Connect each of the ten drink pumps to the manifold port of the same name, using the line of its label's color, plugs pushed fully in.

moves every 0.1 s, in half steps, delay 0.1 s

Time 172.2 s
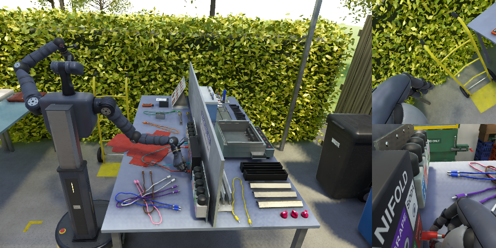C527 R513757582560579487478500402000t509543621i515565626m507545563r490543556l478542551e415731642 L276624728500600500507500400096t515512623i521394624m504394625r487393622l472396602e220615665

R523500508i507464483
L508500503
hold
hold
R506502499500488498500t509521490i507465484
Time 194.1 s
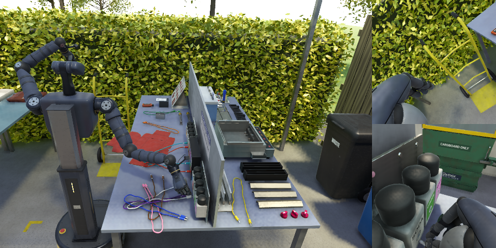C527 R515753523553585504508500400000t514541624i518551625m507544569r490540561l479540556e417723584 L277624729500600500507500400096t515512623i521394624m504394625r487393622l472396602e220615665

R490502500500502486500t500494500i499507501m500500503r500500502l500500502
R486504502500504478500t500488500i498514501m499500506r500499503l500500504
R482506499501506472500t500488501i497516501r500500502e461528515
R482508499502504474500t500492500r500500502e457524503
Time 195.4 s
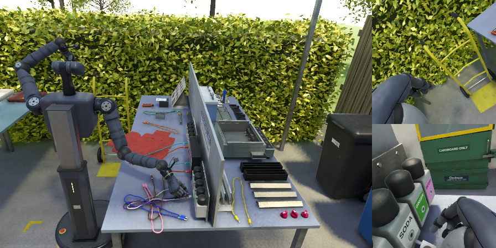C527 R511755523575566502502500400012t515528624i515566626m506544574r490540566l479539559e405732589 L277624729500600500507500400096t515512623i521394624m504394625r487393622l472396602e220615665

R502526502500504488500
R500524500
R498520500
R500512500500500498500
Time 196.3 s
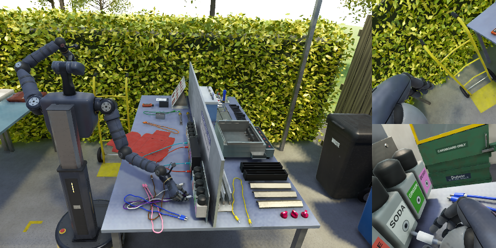C527 R512762524581559500499501400011t515529625i515566626m506544574r490540566l479539559e406733593 L277624729500600500507500400096t515512623i521394624m504394625r487393622l472396602e220615665

Rt500506500i501493500
Rt499506500i500494500
Rt500507498i500492498
Rt502520492i503480491m500500498r500501498l500500498
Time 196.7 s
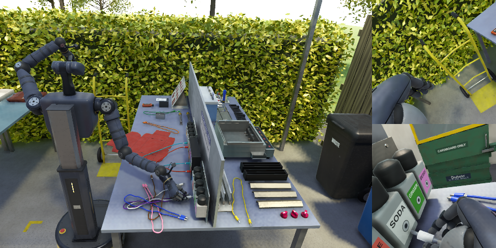C527 R512762524581559500499501400003t515534625i516561627m506544574r490540566l479539559e406733593 L277624729500600500507500400096t515512623i521394624m504394625r487393622l472396602e220615665

Rt504531485i506469483m500500497r500500497
Rt505535482i507467481l501500497
Ri507466482m500500497r500500497
Rm500500497r500500497l501501498
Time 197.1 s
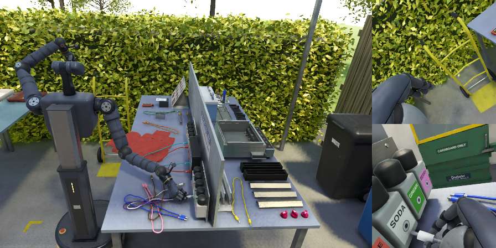C527 R512762524581559500499501400000t515536624i516558625m506544572r490540564l479539557e406733593 L277624729500600500507500400096t515512623i521394624m504394625r487393622l472396602e220615665

Rm500500497l500500498
Rt504533484m500500497r500500497l500500498
hold
R492496499500500502500m500500497r500500497l500501498
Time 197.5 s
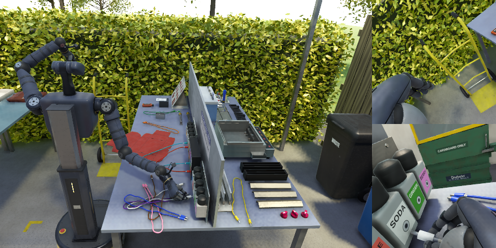C527 R512762524581559500499501400000t515537624i516559626m506544568r491540561l479540555e406733593 L277624729500600500507500400096t515512623i521394624m504394625r487393622l472396602e220615665

R482490497499500504500
R482478497500498510500
R490466496501496520500m500500497r499501498l500501498
R499460496499494528500
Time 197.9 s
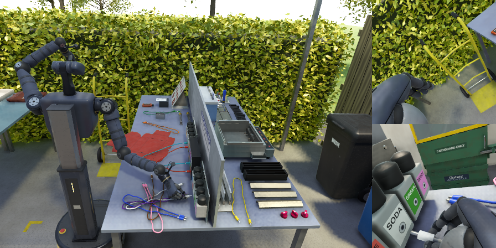C527 R509760523579562500500500400000t515537624i516559626m506544566r491540558l479541553e403734592 L277624729500600500507500400096t515512623i521394624m504394625r487393622l472396602e220615665

R501458496498494532500
R501470496499494530500m500501499r500502499
R502494498500496524500
R502508500501498516500
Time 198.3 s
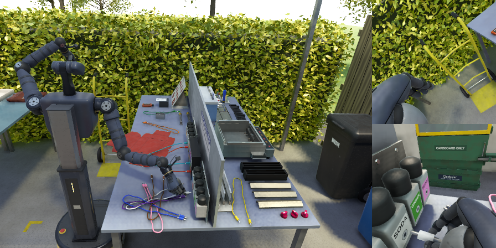C527 R508753523565576502503500400000t515537624i516559626m506545563r490541556l478541551e406729584 L277624729500600500507500400096t515512623i521394624m504394625r487393622l472396602e220615665

R500506500
hold
hold
hold
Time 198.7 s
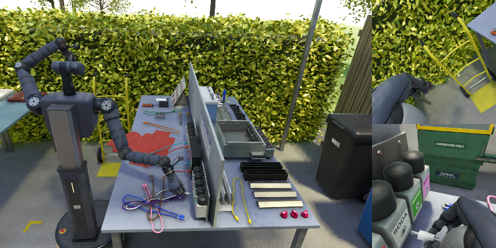C527 R508754523557582503505501400001t515537624i516559626m506545563r490542556l478541551e408728583 L277624729500600500507500400096t515512623i521394624m504394625r487393622l472396602e220615665

R508502501
R516506503
R518504501
R516500501
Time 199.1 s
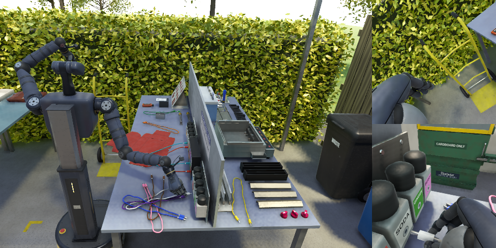C527 R510754523557582503505501400001t515537624i516559626m506545563r490542556l478541551e410727583 L277624729500600500507500400096t515512623i521394624m504394625r487393622l472396602e220615665

R516498501
R514498502
R510500502
hold
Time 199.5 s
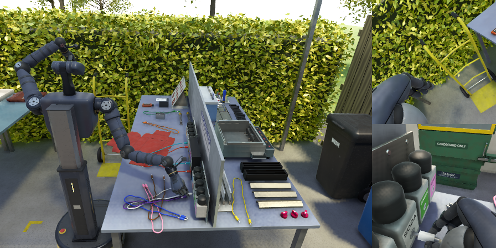C527 R513755523557582503505501400000t514537624i516559626m506545563r490542556l478541551e413725583 L277624729500600500507500400096t515512623i521394624m504394625r487393622l472396602e220615665

Rt507532484r500501500
hold
hold
R505498505
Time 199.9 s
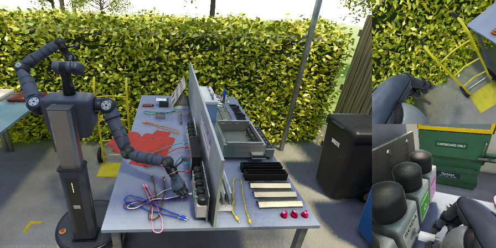C527 R513755523557582503504501400000t513537624i516559626m506545563r490543556l478541551e413725583 L277624729500600500507500400096t515512623i521394624m504394625r487393622l472396602e220615665

R507498505
R511498506
R515498507
hold
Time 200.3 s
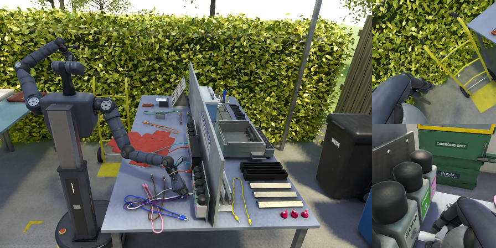C527 R513755523557582503504501400000t513537624i516559626m506545563r490543556l478541551e413725583 L277624729500600500507500400096t515512623i521394624m504394625r487393622l472396602e220615665

Rt508532484
hold
hold
R507498505498508498500
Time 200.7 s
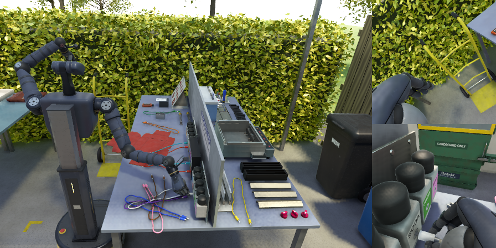C527 R514754523557582503504501400000t514537624i516559626m506545563r490543556l478541551e414725583 L277624729500600500507500400096t515512623i521394624m504394625r487393622l472396602e220615665

R509498506500518500500
R516500511500522500500
R524500514500524498500
R530500515500520498500
